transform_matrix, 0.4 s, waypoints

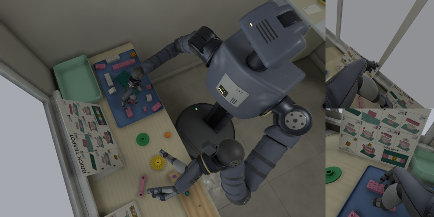R 426 -371 60, 12 41 -91, 96 -29 0, 25, tips 15 19 124, 15 74 125, 6 43 74, -10 40 66, -21 39 60. L 552 50 542, 46 -75 -48, -84 -54 4, 96, tips 15 12 123, 21 -106 124, 4 -106 125, -13 -107 122, -28 -104 102. Base. Camera 558 85 1160, -23 -27 -93, -76 65 0
right matrix: 0.261 0.958 0.118 0.426 0.868 -0.286 0.407 -0.371 0.423 -0.004 -0.906 0.060; gripper: 0.025; thumb: 0.015 0.019 0.124; index: 0.015 0.074 0.125; middle: 0.006 0.043 0.074; ring: -0.010 0.040 0.066; little: -0.021 0.039 0.060
left matrix: 0.287 -0.840 0.460 0.552 -0.385 -0.541 -0.747 0.050 0.877 0.037 -0.479 0.542; gripper: 0.096; thumb: 0.015 0.012 0.123; index: 0.021 -0.106 0.124; middle: 0.004 -0.106 0.125; ring: -0.013 -0.107 0.122; little: -0.028 -0.104 0.102
base: 0.000 0.000 0.000

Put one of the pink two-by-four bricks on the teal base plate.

right matrix: 0.233 0.959 0.162 0.452 0.798 -0.284 0.532 -0.371 0.557 0.005 -0.831 0.034; thumb: 0.015 0.020 0.124; middle: 0.006 0.044 0.074
left matrix: 0.287 -0.840 0.460 0.552 -0.385 -0.541 -0.748 0.050 0.877 0.037 -0.479 0.542
base: 0.000 0.000 -0.001
